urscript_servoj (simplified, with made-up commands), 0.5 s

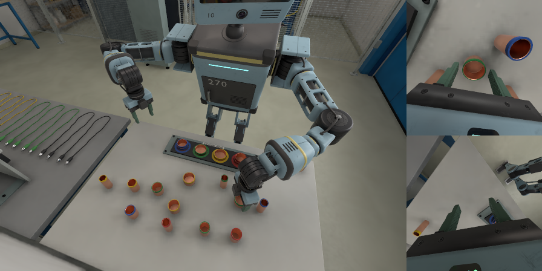R joints 104 75 -76 130 93 -96 -6, 366 -332 148, -1 0 -100, -87 49 1, 65. L joints 104 30 -93 80 85 -81 -10, 568 173 36, 1 -1 -100, 87 49 0, 69. Torso joints 445. Base. Camera 876 118 727, -63 -20 -75, -30 95 0
right: servoj([1.8094, 1.3024, -1.3199, 2.2626, 1.6185, -1.6824, -0.0967])
right: rq_move(104)
left: servoj([1.8236, 0.5244, -1.6262, 1.4025, 1.4784, -1.4178, -0.1714])
left: rq_move(96)
set_torso([0.445])
set_base([0.000, 0.000, 0.0000])

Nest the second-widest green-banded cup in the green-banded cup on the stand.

left: rq_move(163)
